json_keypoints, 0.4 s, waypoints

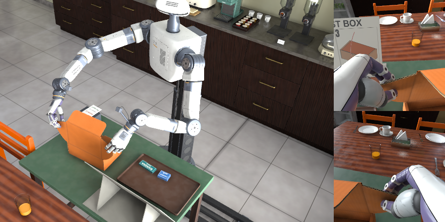R 747 -12 192, -11 53 -84, 97 23 2, 4, tips 15 38 125, 24 58 126, 7 57 126, -10 40 66, -21 39 59. L 609 276 191, 34 -42 -84, -80 -60 -2, 2, tips 15 -38 125, 24 -54 126, 6 -56 126, -10 -40 66, -21 -39 60. Base. Camera 1167 1436 1445, -48 -62 -62, -82 57 7
{"right": {"points": [759.3, -75.2, 293.3, 734.8, -14.7, 191.9, 758.4, -9.0, 192.4], "thumb": [15.5, 38.0, 125.0], "index": [23.8, 57.6, 125.5], "middle": [6.7, 56.9, 125.7], "ring": [-9.8, 40.1, 66.2], "little": [-21.1, 39.5, 59.2]}, "left": {"points": [568.1, 325.7, 291.9, 600.4, 268.9, 190.7, 617.8, 282.1, 191.2], "thumb": [15.1, -38.2, 124.5], "index": [23.9, -53.9, 125.5], "middle": [6.3, -56.1, 125.6], "ring": [-9.9, -40.2, 66.4], "little": [-21.2, -38.9, 59.7]}, "base": [0.0, 0.0, 0.000]}

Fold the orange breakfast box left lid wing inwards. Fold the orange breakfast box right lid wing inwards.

{"right": {"points": [753.9, -77.3, 294.2, 733.8, -15.5, 192.8, 753.4, -11.5, 193.3], "thumb": [15.9, 47.5, 122.5], "index": [23.4, 52.6, 124.3], "middle": [5.9, 50.4, 124.1], "ring": [-9.8, 40.1, 66.0], "little": [-20.8, 39.5, 59.3]}, "left": {"points": [563.5, 322.4, 292.5, 598.3, 267.1, 191.4, 613.8, 279.7, 191.8], "thumb": [16.3, -52.7, 119.1], "index": [22.2, -47.1, 122.8], "middle": [5.9, -48.9, 122.1], "ring": [-9.9, -40.2, 63.4], "little": [-20.7, -38.9, 57.2]}}
